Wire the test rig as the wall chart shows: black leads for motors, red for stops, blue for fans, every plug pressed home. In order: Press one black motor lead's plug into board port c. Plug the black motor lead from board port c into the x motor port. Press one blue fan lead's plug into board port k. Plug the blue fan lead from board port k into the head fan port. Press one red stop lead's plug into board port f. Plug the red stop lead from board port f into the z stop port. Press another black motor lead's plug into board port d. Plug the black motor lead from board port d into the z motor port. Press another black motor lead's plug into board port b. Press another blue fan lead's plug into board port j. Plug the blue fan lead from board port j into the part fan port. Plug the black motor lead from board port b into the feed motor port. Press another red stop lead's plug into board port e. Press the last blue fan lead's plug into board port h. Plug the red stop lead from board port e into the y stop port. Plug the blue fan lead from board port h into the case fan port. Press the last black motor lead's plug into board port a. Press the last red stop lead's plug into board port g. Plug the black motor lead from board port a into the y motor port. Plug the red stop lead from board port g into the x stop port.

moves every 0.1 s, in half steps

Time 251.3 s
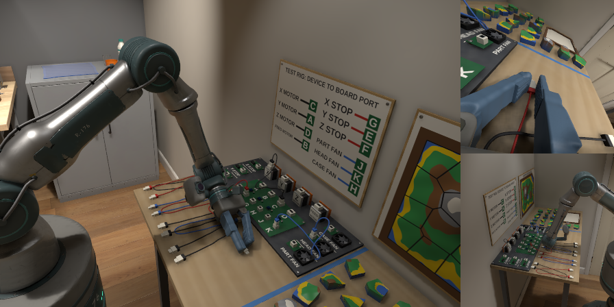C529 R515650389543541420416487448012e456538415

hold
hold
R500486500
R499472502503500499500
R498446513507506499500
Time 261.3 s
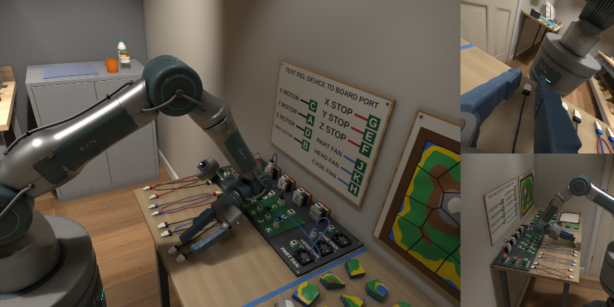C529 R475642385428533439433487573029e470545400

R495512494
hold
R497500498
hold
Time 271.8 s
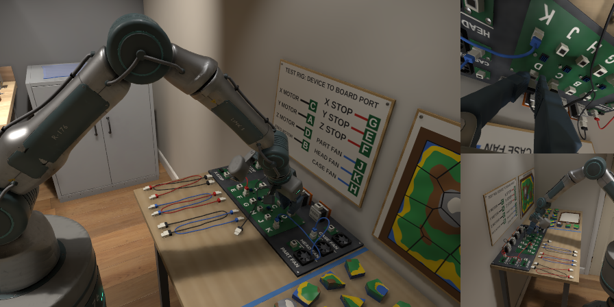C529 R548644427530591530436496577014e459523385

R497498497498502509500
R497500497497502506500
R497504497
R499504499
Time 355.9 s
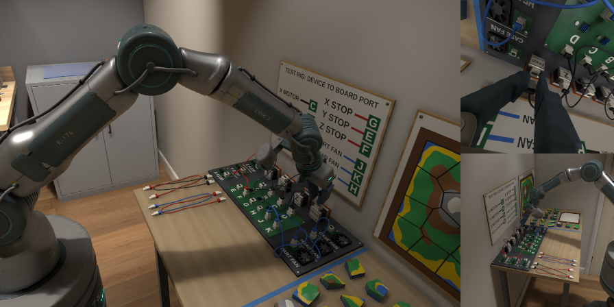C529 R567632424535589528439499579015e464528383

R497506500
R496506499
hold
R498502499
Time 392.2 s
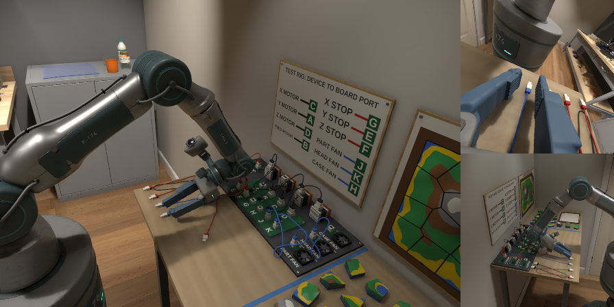C529 R456645424417541462452483586029e462545414

R496504494503500497500
R496508494506498496500
R496508494
R495508496
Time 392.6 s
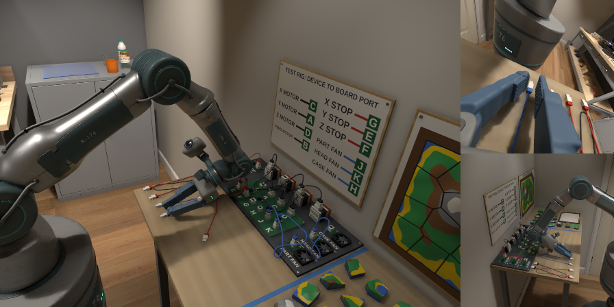C529 R456647424418543462451482585016e462544414

R493510495
R493508495
R493506495
R495504496
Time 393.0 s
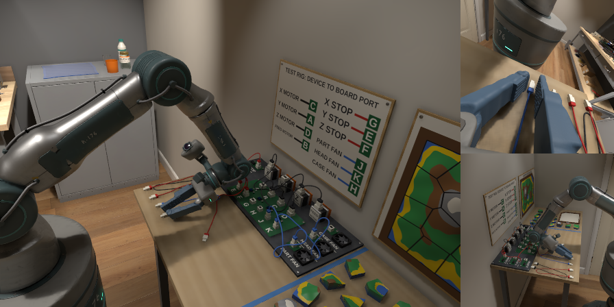C529 R455649423418543462451482585016e462545414

R495504496
R495506496
R493506495
R499498497
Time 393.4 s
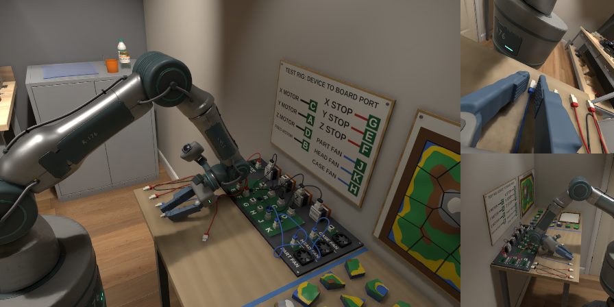C529 R454650423418543462451482585015e462545414

hold
hold
hold
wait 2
R496498499500500500484
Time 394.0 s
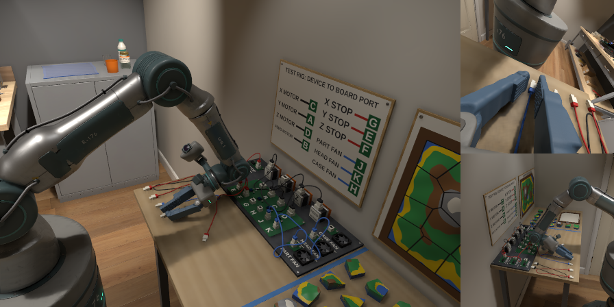C529 R455650423418543462451482585016e462545414

hold
hold
R499498497
hold
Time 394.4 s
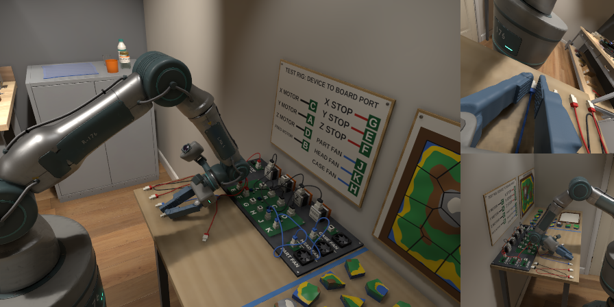C529 R454650423418543462451482585009e462545414

hold
R497488497
R495476496503500497500
R491462490509502488500
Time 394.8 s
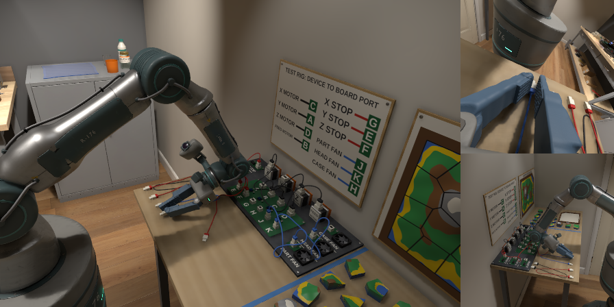C529 R454647422419545463451481585009e461543413

R492454487513502477500
R505450487518500466500
R525454489524500460500
R548460494527500456500
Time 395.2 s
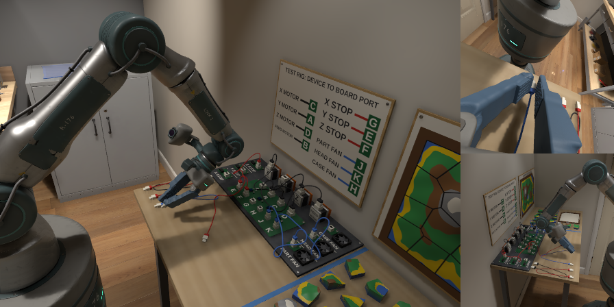C529 R457638420432568472447482583009e451525404

R566466496526502453500
R582472503525502455500
R593476504524502454500
R606480509526502454500
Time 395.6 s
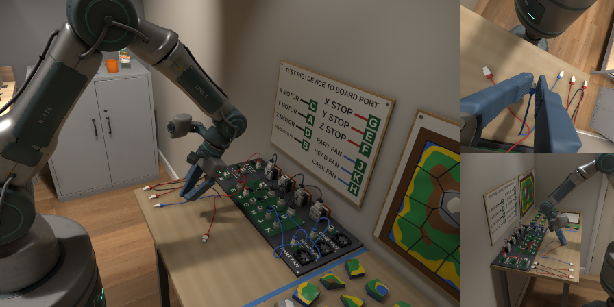C529 R474633421458590487443485581009e442513394

R611480513526502453500
R616484515526500452500
R617486515525500452500
R617492516527502453500
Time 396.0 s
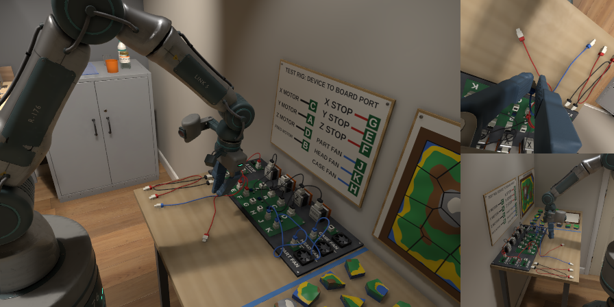C529 R499631425489599505439489578009e439509387

R614498518528502454500
R606508516526502453500
R594516515527502455500
R573524513524502460500
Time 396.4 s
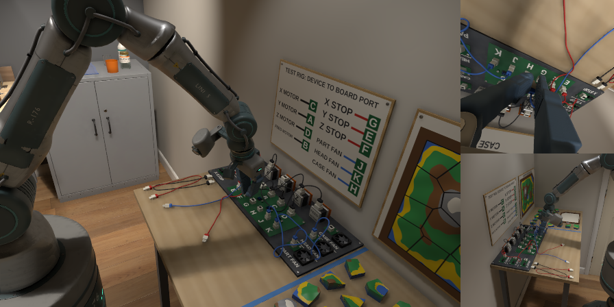C529 R520633428520595523437494577009e440509384

R552532508519502468500
R528536502508502480500
R510536498
R501526499501500499500
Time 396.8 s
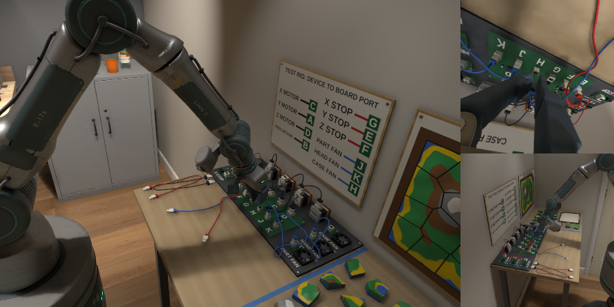C529 R525640429531591528437497577009e445512385

R498516499
R498508499
R496506499
hold
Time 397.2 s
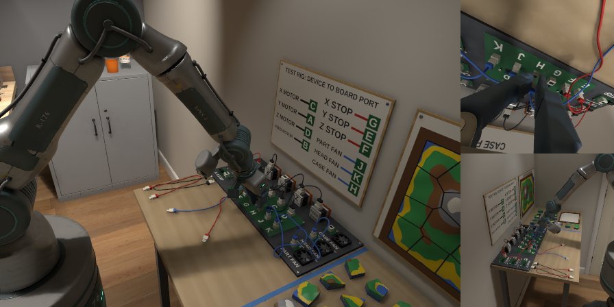C529 R525642429531591529437497577009e446513385

hold
R499498499
hold
hold
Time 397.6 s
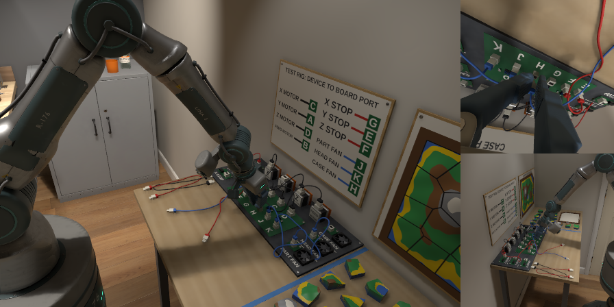C529 R525643429531591529437497577009e447513385

hold
hold
hold
hold
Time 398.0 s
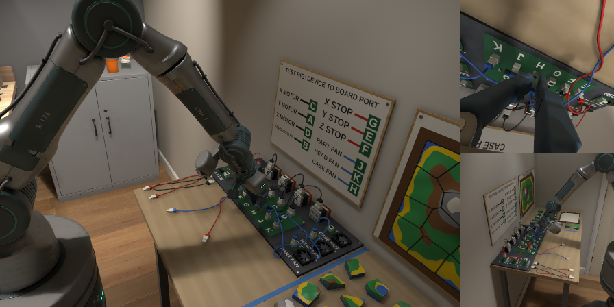C529 R525643429531591529437497577009e447513385

hold
hold
R497502500503496497500
R497508500504494496500
